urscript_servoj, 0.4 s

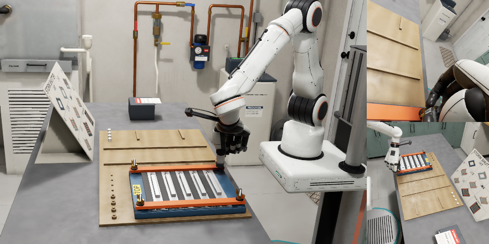R joints -35 15 113 -49 103 126, 415 147 51, 1 0 -100, -44 -90 0, 1, tips 21 49 154, 26 82 155, 9 61 96, -14 57 87, -30 57 78. Torso joints 475. Base. Camera 796 1361 645, -19 -92 -34, -98 18 5
servoj([-0.6123, 0.2705, 1.9663, -0.8582, 1.7933, 2.2015])
rq_move(253)
set_thumb([0.021, 0.049, 0.154])
set_index([0.026, 0.082, 0.155])
set_middle([0.009, 0.061, 0.096])
set_ring([-0.014, 0.057, 0.087])
set_little([-0.030, 0.057, 0.078])
set_torso([0.475])
set_base([0.000, 0.000, 0.0000])

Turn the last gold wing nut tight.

servoj([-0.4981, 0.3462, 1.8606, -0.7144, 1.9118, 2.3978])
rq_move(255)
set_thumb([0.025, 0.053, 0.153])
set_index([0.026, 0.081, 0.155])
set_middle([0.009, 0.062, 0.091])
set_ring([-0.015, 0.058, 0.081])
set_little([-0.030, 0.059, 0.074])
set_base([0.000, 0.000, 0.0001])
